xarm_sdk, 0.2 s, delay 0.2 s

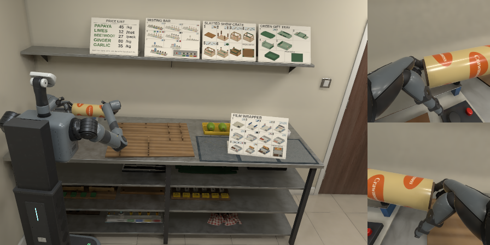R 724 -121 163, 16 50 -85, 99 -12 12, 66, tips 17 -13 122, 28 96 126, 6 44 75, -13 40 67. L 719 167 163, 14 -51 -85, -99 -11 -9, 73, tips 17 13 122, 29 -107 123, 6 -44 75, -13 -40 67. Base. Camera -1311 -822 1131, 90 5 -43, 8 -100 6
right.set_servo_cartesian([724.3, -121.3, 162.7, 172.0, -31.0, 87.3])
right.set_gripper_position(585)
right.move_thumb(16.7, -12.8, 121.9)
right.move_index(28.0, 95.7, 125.9)
right.move_middle(5.6, 43.9, 75.3)
right.move_ring(-13.1, 40.4, 66.7)
left.set_servo_cartesian([719.0, 166.8, 162.8, -173.7, -31.2, -86.7])
left.set_gripper_position(642)
left.move_thumb(17.2, 13.4, 121.7)
left.move_index(29.2, -107.2, 123.0)
left.move_middle(5.6, -44.1, 75.4)
left.move_ring(-13.1, -40.0, 66.6)
base.move(0.0, 0.0, 0.0)

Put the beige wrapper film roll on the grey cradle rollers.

right.set_servo_cartesian([722.9, -118.9, 166.4, 171.5, -31.0, 88.6])
right.set_gripper_position(589)
right.move_thumb(16.7, -12.2, 121.7)
right.move_index(28.2, 96.8, 125.8)
right.move_middle(5.6, 43.9, 75.2)
right.move_ring(-13.0, 40.6, 66.6)
left.set_servo_cartesian([718.2, 164.1, 166.4, -173.0, -30.9, -87.6])
left.set_gripper_position(647)
left.move_thumb(17.3, 13.4, 121.9)
left.move_index(30.2, -111.7, 120.7)
left.move_middle(5.6, -44.1, 75.3)
left.move_ring(-13.2, -40.0, 66.7)
base.move(0.0, 0.0, 4.5)
